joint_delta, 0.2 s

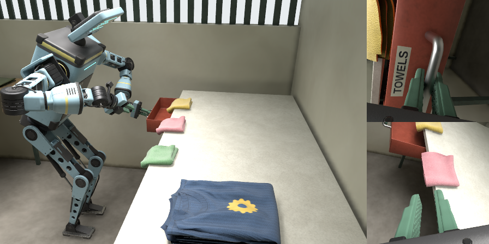R joints 146 88 -123 124 127 -38 -92, 456 -276 979, 39 75 -54, 81 0 58, 20. L joints 79 59 -121 119 -50 -77 35, 422 285 715, 95 -4 -30, -30 1 -96, 12. Torso joints 385. Base. Camera 867 -1624 1540, -10 91 -41, 99 12 0

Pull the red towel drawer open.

R500500500501499500501500 L499503499502498499499489 B500500500
